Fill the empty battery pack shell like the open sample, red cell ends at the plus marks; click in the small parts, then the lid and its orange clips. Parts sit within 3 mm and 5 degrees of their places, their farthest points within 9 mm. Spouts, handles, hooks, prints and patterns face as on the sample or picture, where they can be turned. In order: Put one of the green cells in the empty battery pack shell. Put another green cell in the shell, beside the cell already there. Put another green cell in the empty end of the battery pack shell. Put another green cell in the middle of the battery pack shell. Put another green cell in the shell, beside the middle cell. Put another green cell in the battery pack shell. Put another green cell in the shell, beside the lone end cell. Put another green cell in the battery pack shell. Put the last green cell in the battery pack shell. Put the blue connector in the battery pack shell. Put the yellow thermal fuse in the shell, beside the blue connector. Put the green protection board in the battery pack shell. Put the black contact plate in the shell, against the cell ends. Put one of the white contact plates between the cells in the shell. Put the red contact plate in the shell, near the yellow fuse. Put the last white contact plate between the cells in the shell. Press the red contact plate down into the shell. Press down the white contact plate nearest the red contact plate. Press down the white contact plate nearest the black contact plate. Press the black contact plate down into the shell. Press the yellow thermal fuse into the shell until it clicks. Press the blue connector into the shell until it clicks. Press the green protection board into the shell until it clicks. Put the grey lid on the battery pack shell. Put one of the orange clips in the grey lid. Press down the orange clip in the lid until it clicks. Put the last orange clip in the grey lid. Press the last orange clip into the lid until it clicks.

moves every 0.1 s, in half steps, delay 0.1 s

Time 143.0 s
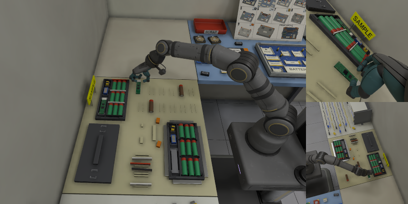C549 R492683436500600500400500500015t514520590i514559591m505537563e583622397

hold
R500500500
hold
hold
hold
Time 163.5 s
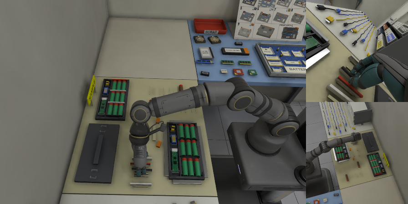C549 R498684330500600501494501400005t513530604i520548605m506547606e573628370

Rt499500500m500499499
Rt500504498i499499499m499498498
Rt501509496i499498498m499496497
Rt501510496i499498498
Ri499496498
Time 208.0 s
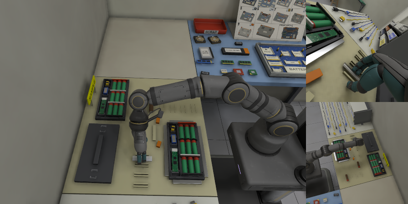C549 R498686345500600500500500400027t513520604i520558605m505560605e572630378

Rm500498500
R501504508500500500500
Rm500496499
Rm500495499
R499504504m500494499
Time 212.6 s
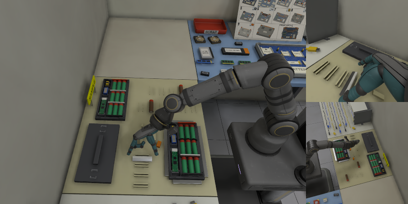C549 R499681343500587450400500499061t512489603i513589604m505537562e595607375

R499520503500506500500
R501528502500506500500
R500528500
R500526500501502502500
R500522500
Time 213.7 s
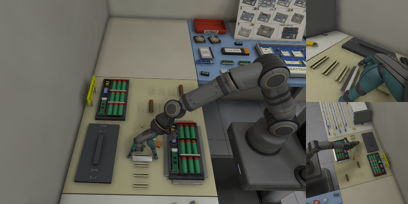C549 R498687343498587450400499503061t512489603i513589604m505537562e593609376

Ri500496501
Ri500495501
Rt500505500i500494500
Rt500506500i500494500
Rt500503500i500499500
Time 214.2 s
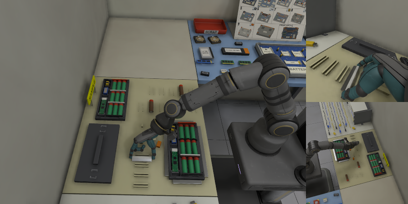C549 R498687343498587450400499503047t512500604i513582605m505537562e593609376

Rt500507501i500495502m501500499
Rt500508501i500493502m501500497
Rt500509501i500491502
Ri500491501m500500497
Rm500500497
hold
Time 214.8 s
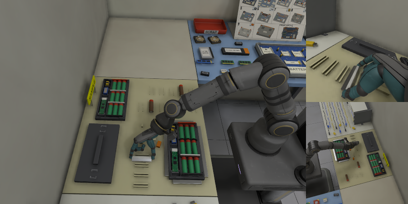C549 R498687343498587450400499503046t512501605i513581605m506537558e593609376

hold
R500498500506500500500t501509500m500500497
R499494498515500499500
R501490496527500499500
R500488494537500498500
R499488490552500500500
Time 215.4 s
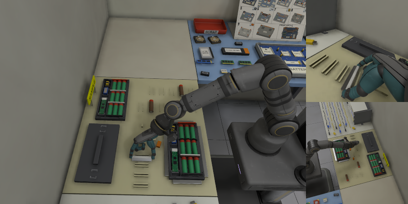C549 R498687343498590456400499502046t513501604i513581605m506537554e594608373

R498490488565500500500
R498490488576500500500
R498490488580500501500
R498490488581500503500
R498490488577502502500
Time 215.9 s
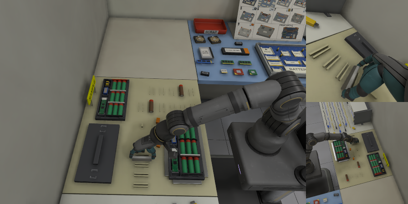C549 R499686342500600498400500501046t513501604i512581605m506537554e597609355

R499492490566502503500
R499494492551502502500t499508500i501492501
hold
R500498500515500499500
hold
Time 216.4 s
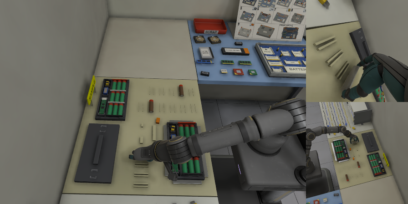C549 R498684341498592540400498502046t512501604i513581605m506537554e599616339

hold
R500500500
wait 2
Rt501509501
R501502502
hold
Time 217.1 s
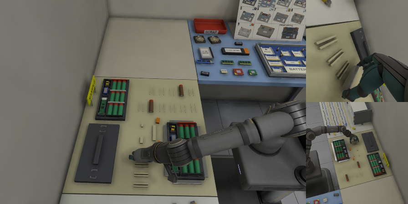C549 R498684341499591542400498502046t512501604i513581605m506537554e599617338

hold
hold
R499502504503500501500
R500504506504502501500
R498506507
R498506507
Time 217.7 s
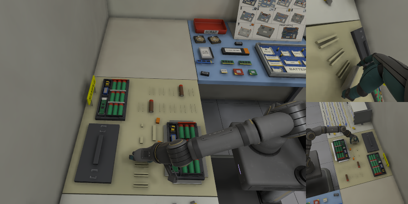C549 R499685342499590543400498502046t512501604i513581605m506537554e599617338

R500504506502500499500
R499502504
hold
hold
Rt501506501i499494501
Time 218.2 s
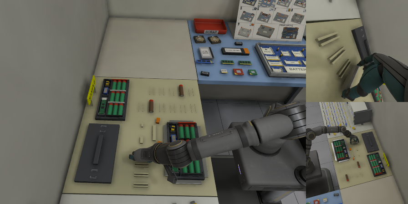C549 R498685342499590544400498502046t512501604i513581605m506537554e598618337

Rt501502500i500498500
Rt500499500i500501500
R501500502t500499500i501501500
Rt500498500i500502500
Rt500498500i500502500
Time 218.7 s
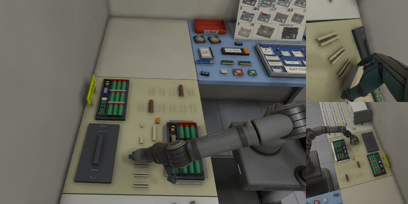C549 R498686342499590544400498502048t512499604i513583605m506537554e598618337

Rt500494500i500505499m500500501
Rt500493499m500499504
Ri499502500m500500505
Rm500500505
Rm500500504
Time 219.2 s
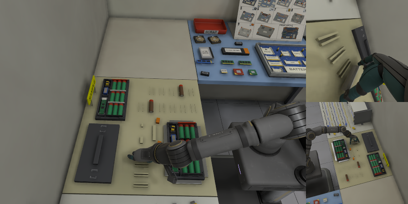C549 R498686342499590544400498502057t512492604i513588604m506536558e598618337

hold
Ri500501500m500500502
hold
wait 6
R499498503
R501486502e505500496
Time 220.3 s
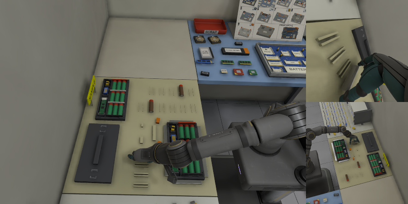C549 R498686342499590544400498502058t512491603i512587604m506537562e598618337

R501472502496500499500
R501464502480492498500
R500462506461484496500
R499464511444478495500
R499466511437476493500
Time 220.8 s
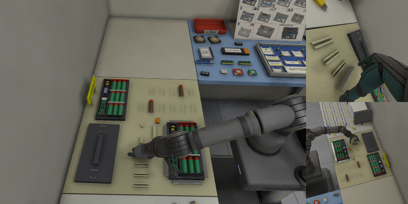C549 R499681342499594533400499497058t512491603i512587604m506537562e599614341

R499468509444480495500
R498474507456484495500
R499484504474490498500
hold
hold
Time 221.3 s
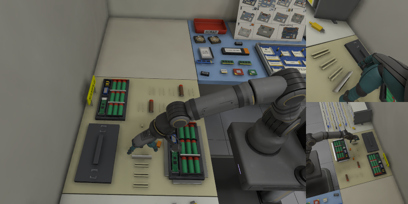C549 R498676343499600501401500485058t512491603i513587604m506537562e599607359

hold
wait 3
Ri501500500m500500501
Rt500499500i503501500m499501511
Ri505502500m498514531
Rt500498500i506502500m499534540
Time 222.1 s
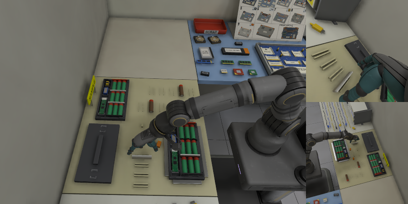C549 R498676343499600500401500485060t512491603i515588604m505537575e599607359

Rm501545530
Rm501537513
Ri501500500m501525502
hold
Rt500501500m500502499
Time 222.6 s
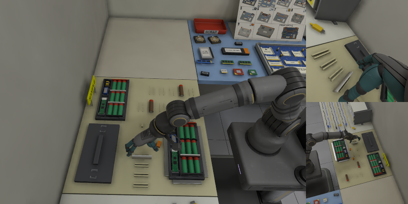C549 R498676343500600500401500485081t512489603i520589604m505586606e599607359

R499500503499492498500t500506501i500494501m500491499
R499500503499478498500t500511501i500489501m500488500
R497500503500456500500t500515501i500487500m500487500
R497498505500432500500t500513500i500489499m500488500
R496498506498410501500t500512500i500489500m500488500
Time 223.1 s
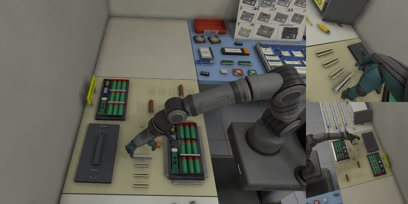C549 R498676343500600501404500471061t513502605i520576605m505575605e598607361

R494498508498394501500t500513500i500487500m500488500
R494498508498384501500t500513500i500487500m500488500
R494498508498380501500t500511500i500488500m500488500
R494498508498384501500t500510500i500489500m500495500
R494498508498392501500t500508500i500496500m500495500
